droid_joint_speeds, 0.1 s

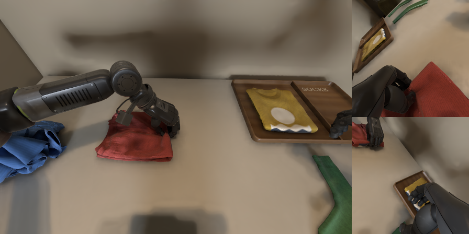R joints 123 104 -79 128 105 -78 3, 358 -356 944, 1 0 -100, 91 42 1, 55, tips 15 12 124, 21 82 125, 4 82 125, -12 82 122, -28 84 109. L joints 100 34 -86 100 101 -66 -28, 483 56 796, 1 10 -99, 3 99 10, 2, tips 16 -44 120, 20 -62 125, 4 -60 124, -13 -59 121, -27 -61 110. Torso joints 140. Base. Head 0 36. Camera 197 26 1212, 66 -2 -76, 0 -100 2

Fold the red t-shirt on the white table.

[0.00, 0.00, 0.00, 0.00, 0.00, 0.00, 0.00, 0.43, 0.000, 0.000, 0.000, 0.000, 0.000, 0.000, 0.000, 0.000, 0.000, 0.000, 0.000, 0.000, 0.000, 0.000, 0.000, -0.02, 0.03, 0.00, 0.04, -0.02, 0.01, 0.00, 1.00, 0.000, 0.000, 0.000, -0.004, 0.013, -0.006, 0.008, 0.012, -0.007, 0.000, 0.000, 0.000, 0.000, 0.000, 0.000, 0.000, 0.000, 0.000, 0.00, 0.00, 0.00]
